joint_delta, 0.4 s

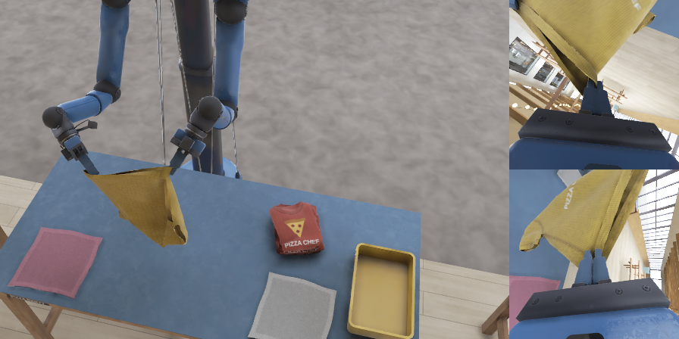R joints 6 26 94 50 -83 50, 676 -109 436, 50 72 -48, 41 29 86, 6. L joints 6 30 112 26 -90 7, 680 172 528, 74 -37 -56, 18 91 -37, 3. Torso joints 841. Base. Camera 1572 614 1691, -63 -13 -77, -22 98 1

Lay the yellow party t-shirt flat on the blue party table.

R500499502499500501497 L500500501500500500498 B500574501
